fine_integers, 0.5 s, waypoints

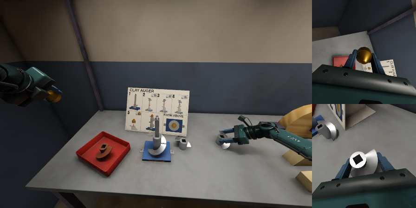R 588 -373 923, 37 67 -64, 88 -48 0, 71. L 462 424 1235, 70 25 -66, 67 -54 51, 40. Base. Camera 120 5 1410, 87 4 -50, 5 -100 0
58805,-37305,92258,-21625,-12775,-10110,7143,46238,42361,123476,23327,14128,12010,4045,0,0,0

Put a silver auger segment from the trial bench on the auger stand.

58808,-37313,95159,-21633,-12771,-10116,5847,46217,42324,123564,23320,14122,12030,2953,-6,-5,0
